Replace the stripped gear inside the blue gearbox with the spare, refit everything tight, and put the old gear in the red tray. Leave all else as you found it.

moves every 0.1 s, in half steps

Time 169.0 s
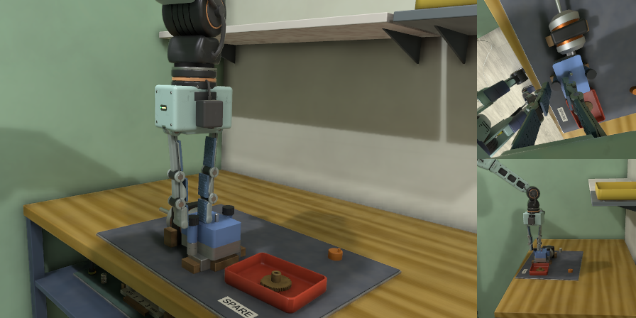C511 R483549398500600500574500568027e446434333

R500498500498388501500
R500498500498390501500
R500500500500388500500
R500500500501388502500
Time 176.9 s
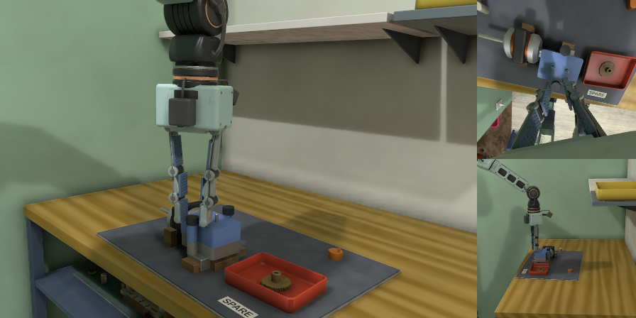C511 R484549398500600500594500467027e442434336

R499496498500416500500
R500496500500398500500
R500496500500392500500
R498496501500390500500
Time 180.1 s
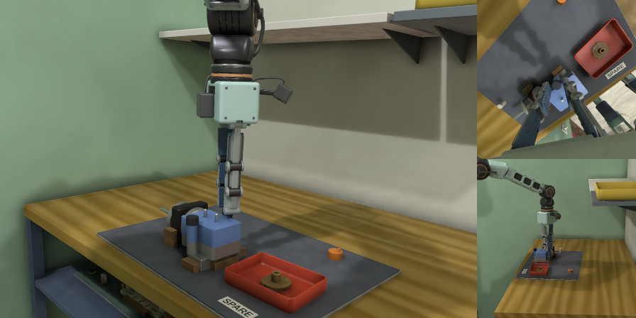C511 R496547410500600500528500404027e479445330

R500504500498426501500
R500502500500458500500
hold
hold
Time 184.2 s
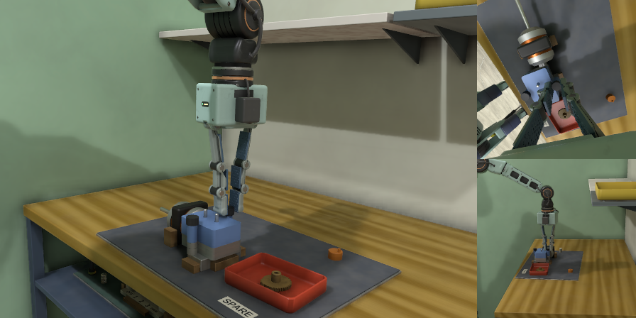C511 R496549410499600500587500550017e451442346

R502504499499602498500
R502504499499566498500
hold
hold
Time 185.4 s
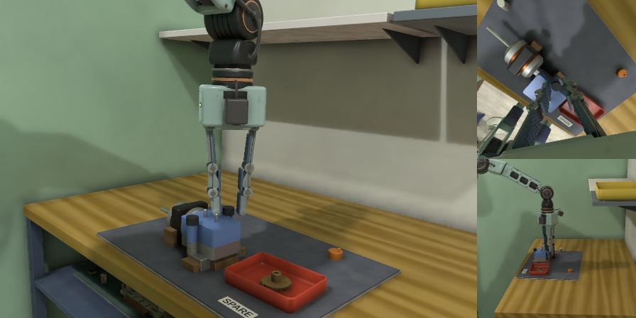C511 R497549410500600500596500526027e449442347

R500498500500390500500
R500498500500388500500
R500500500500388500500
R500502500500388503500
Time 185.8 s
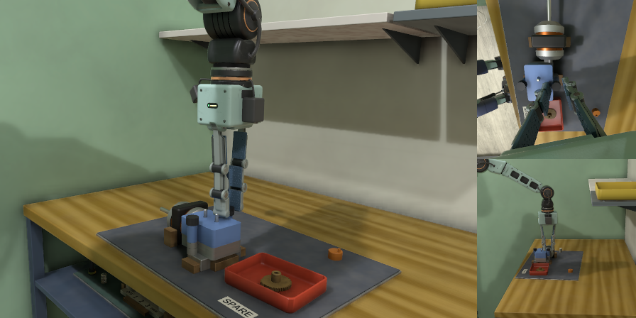C511 R497549410501600500546500589027e454441344

R500500500500390503500
R500500500500388500500
R499500498500388500500
R499500498498390501500
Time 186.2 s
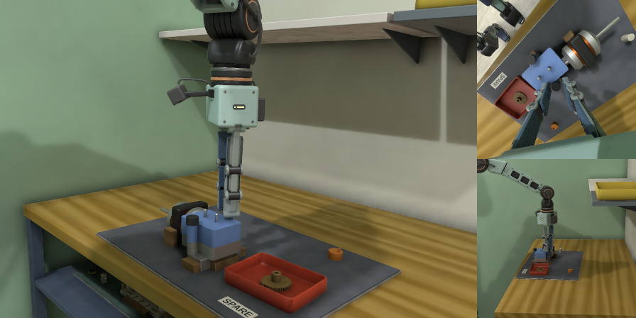C511 R496549410500600500474500597027e458441341

R502500499498390501500
R500500500500390500500
R500500500501390502500
R500500500500388500500
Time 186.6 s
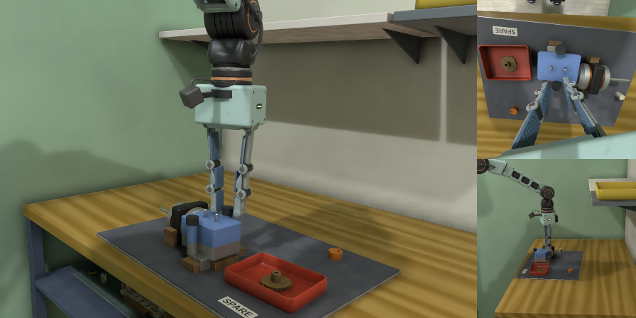C511 R496549410500600500411500546027e463441338

R500500500500388500500e531504486
R500500500498390501500
R503500500498388501500
R500500500500388500500
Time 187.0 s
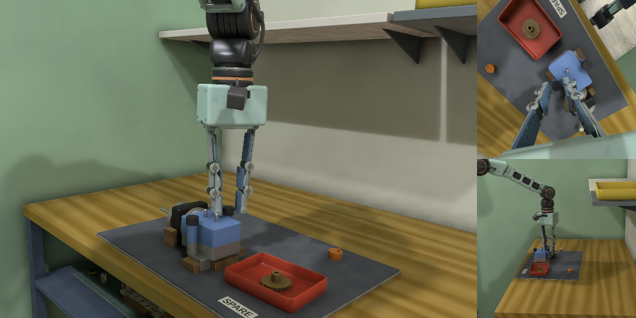C511 R497549410500600500406500465027e469442335

R500500500500388500500
R500500500500390500500
R500500500500390500500
R499500498498390501500
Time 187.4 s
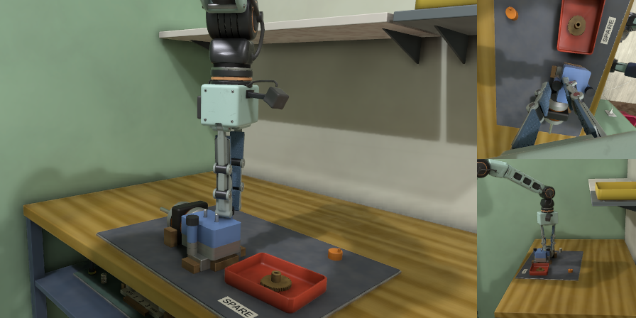C511 R496549410500600500473500404027e474444333

R500500500498390501500
R501500502501390502500
R500500500501390502500
R499500498500414500500
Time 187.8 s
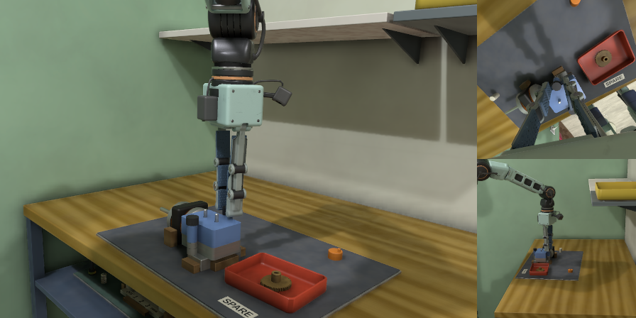C511 R496548410500600500553500415027e480446330

R498500501500460500500
hold
R500500500
R500500500500500500485
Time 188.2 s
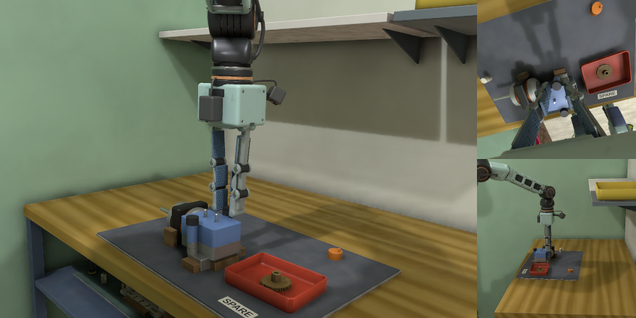C511 R496549410500600500567500426027e482447329

R500500500
hold
hold
hold
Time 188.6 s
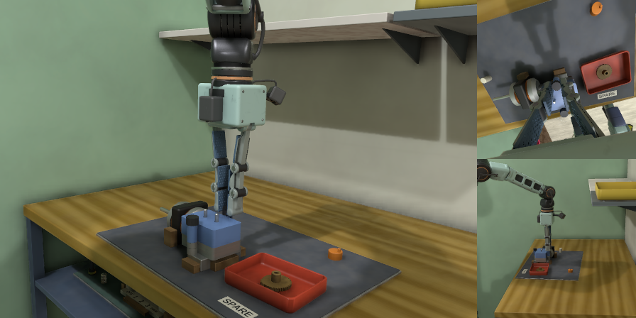C511 R496548410500600500568500426017e482447329

R500500500500500500494
R500502500500526500500
R500502500500568500500
R500504500500598500500
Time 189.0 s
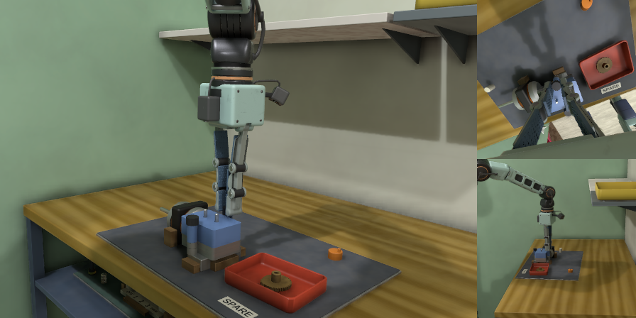C511 R496549410500600500549500413017e480446330

R500504500500610500500
R500504500500612500500
R500504500500612500500
R500504500500612500500
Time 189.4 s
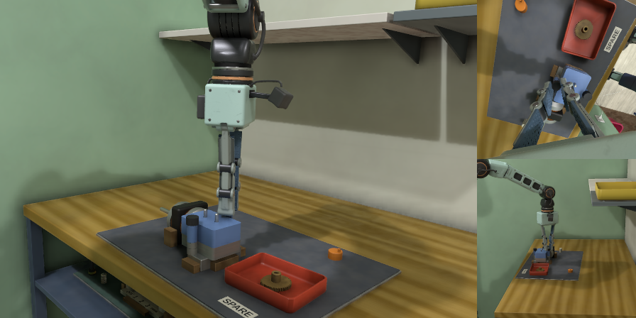C511 R496549410500600500468500405017e474444333

R500504500499612498500
R500504500499610498500
R500504500500612500500
R500504500500612500500
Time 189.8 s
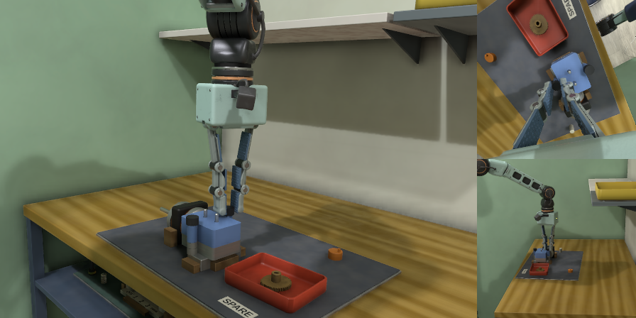C511 R496549410500600500408500461017e468442336

R500504500499610498500
R500504500499610498500
R500504500500610500500
R500504500500610500500
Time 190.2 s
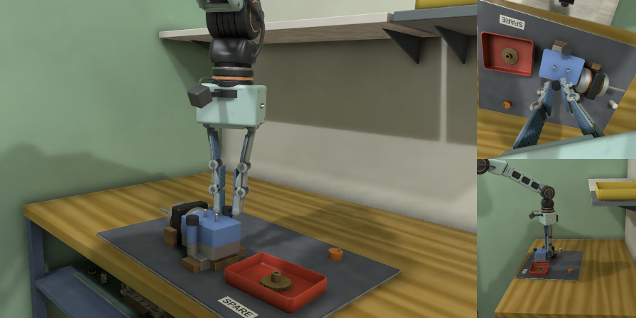C511 R496549410499600500409499541017e463441338

R500504500499612498500
R500504500499612498500
R500504500499612498500
R500504500499612498500
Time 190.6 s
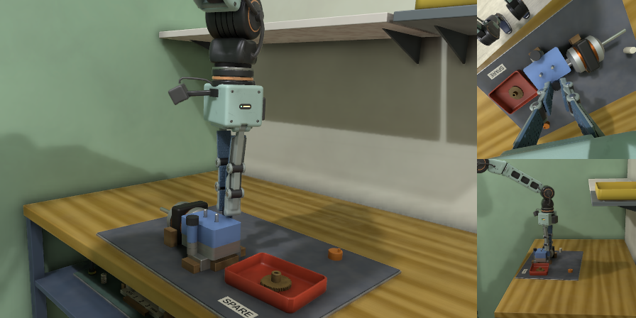C511 R496549410499600500469500595017e459441341

R500504500499612498500
R500504500499612498500
R500504500499612498500
R500504500499610498500
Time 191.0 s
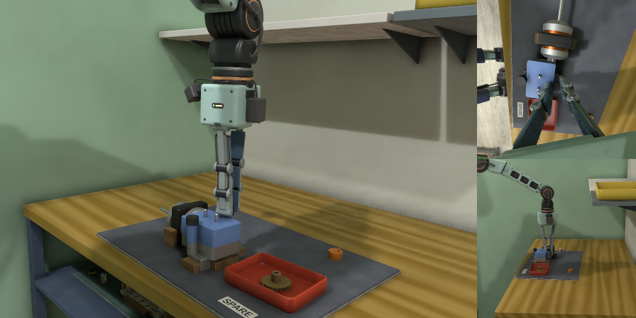C511 R496549410500600500551500586017e454441344

R500504500499610498500
R500504500499610498500
R500504500500610497500
R500504500500586497500
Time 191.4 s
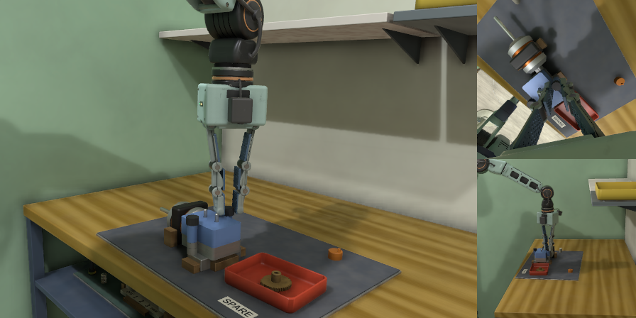C511 R496549410499600500595501531017e449442347

R500504500500540500500
hold
hold
R500502500500500500510
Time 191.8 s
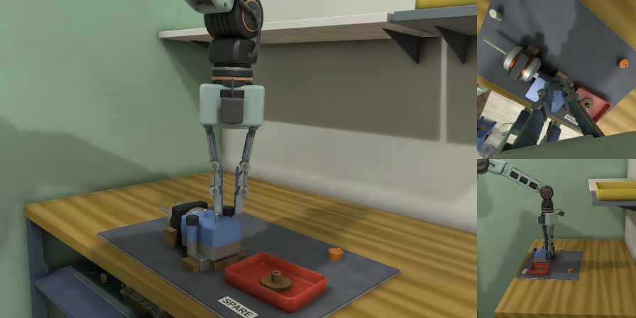C511 R496549410500600500600500503017e448443347

hold
R500502500500498500500
hold
R500502500500492500500
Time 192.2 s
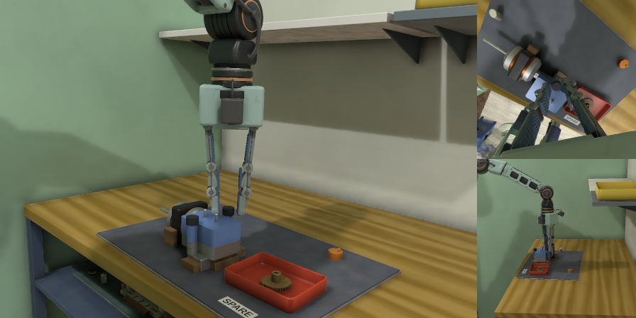C511 R496549410500600500600500503027e448443347

R500502500500454500500
R500500500500414500500
R500498500500394500500
R500498500500388500500
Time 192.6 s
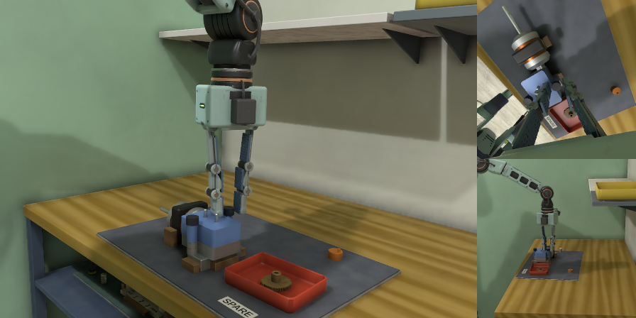C511 R496549410500600500589500545027e451442345

R500500500498390501500
R500500500498388501500
R500502500500390500500
R500500500500390500500
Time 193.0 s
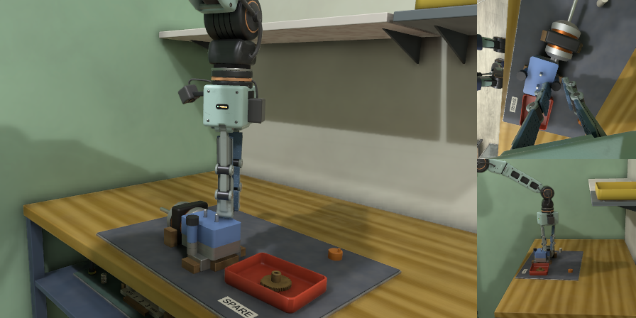C511 R496549410500600500516500599027e456441343

R500500500498390501500
R500500500498390501500
R502500499501388502500
R500500500501388502500
